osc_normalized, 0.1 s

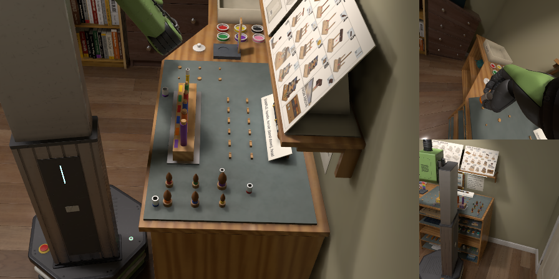R 367 -346 1054, 2 -2 -100, 71 -71 3, 15, tips 15 31 124, 24 60 125, 6 62 126, -10 43 56. Base. Camera -1227 -275 1972, 70 -14 -70, -16 -99 4

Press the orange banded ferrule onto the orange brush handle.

[-0.004, -0.006, 0.002, 0.000, 0.000, 0.000, 0.99, 0.000, 0.000, 0.000, 0.000, 0.000, 0.000, 0.000, 0.000, 0.000, 0.000, 0.000, 0.000, -0.019, 0.000, 0.008]
